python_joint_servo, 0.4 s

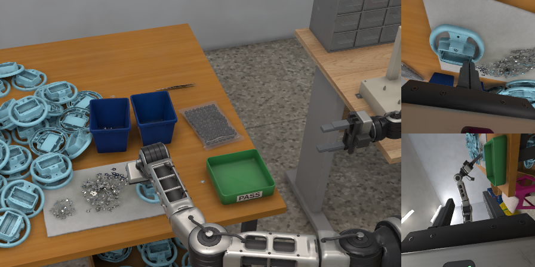R joints 74 31 -85 85 -7 36 -8, 489 73 134, 0 100 0, 0 0 -100, 60. L joints 80 72 -78 67 89 -61 -6, 553 539 44, 51 -1 -86, 1 100 0, 1. Torso joints 219. Camera -650 806 1304, 71 -24 -66, -30 -95 3
right.servo_j([1.291, 0.534, -1.481, 1.486, -0.131, 0.623, -0.132])
right.gripper.move(0.060)
left.servo_j([1.395, 1.249, -1.353, 1.174, 1.559, -1.063, -0.110])
left.gripper.move(0.001)
torso.move(0.219)

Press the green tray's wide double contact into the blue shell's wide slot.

right.servo_j([1.291, 0.534, -1.481, 1.485, -0.131, 0.623, -0.131])
left.servo_j([1.399, 1.241, -1.353, 1.165, 1.555, -1.078, -0.111])
left.gripper.move(0.000)
